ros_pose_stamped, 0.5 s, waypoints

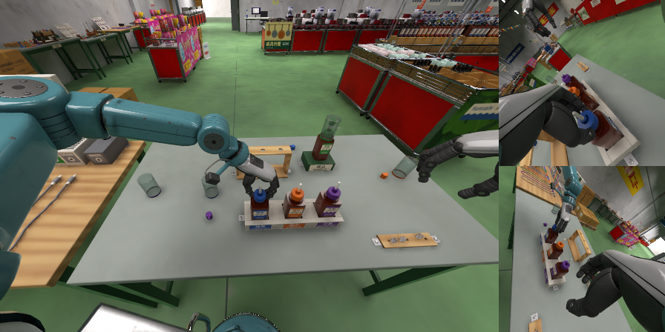R 437 -311 1093, 0 0 -100, 57 82 0, 44, tips 14 17 124, 24 76 125, 6 76 126. L 446 48 947, 0 0 -100, -22 97 0, 28, tips 15 -25 124, 24 -70 126, 6 -66 125. Base. Head 12 45. Camera 157 17 1342, 70 15 -70, 21 -98 0
right_pose: {position: {x: 0.4367, y: -0.3110, z: 1.0930}, orientation: {x: 0.301, y: 0.954, z: 0.001, w: 0.000}}
right_gripper: {position: 0.0441}
right_thumb: {thumb_x: 0.0145, thumb_y: 0.0171, thumb_z: 0.1240}
right_index: {index_x: 0.0240, index_y: 0.0765, index_z: 0.1253}
right_middle: {middle_x: 0.0058, middle_y: 0.0760, middle_z: 0.1257}
left_pose: {position: {x: 0.4455, y: 0.0478, z: 0.9467}, orientation: {x: 0.113, y: -0.994, z: 0.000, w: 0.000}}
left_gripper: {position: 0.0278}
left_thumb: {thumb_x: 0.0154, thumb_y: -0.0251, thumb_z: 0.1243}
left_index: {index_x: 0.0240, index_y: -0.0695, index_z: 0.1258}
left_middle: {middle_x: 0.0063, middle_y: -0.0663, middle_z: 0.1249}
base: {forward: 0.0000, left: 0.0000, turn_left: 0.000}
head: {pan: 0.210, tilt: 0.778}

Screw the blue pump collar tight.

right_pose: {position: {x: 0.4369, y: -0.3110, z: 1.0930}, orientation: {x: 0.301, y: 0.954, z: 0.001, w: 0.000}}
right_gripper: {position: 0.0446}
right_thumb: {thumb_x: 0.0146, thumb_y: 0.0172, thumb_z: 0.1241}
right_index: {index_x: 0.0246, index_y: 0.0764, index_z: 0.1253}
left_pose: {position: {x: 0.4443, y: 0.0480, z: 0.9454}, orientation: {x: -0.200, y: -0.980, z: -0.002, w: 0.001}}
left_gripper: {position: 0.0126}
left_thumb: {thumb_x: 0.0155, thumb_y: -0.0401, thumb_z: 0.1203}
left_index: {index_x: 0.0230, index_y: -0.0596, index_z: 0.1228}
left_middle: {middle_x: 0.0063, middle_y: -0.0603, middle_z: 0.1229}
base: {forward: 0.0001, left: 0.0001, turn_left: 0.000}
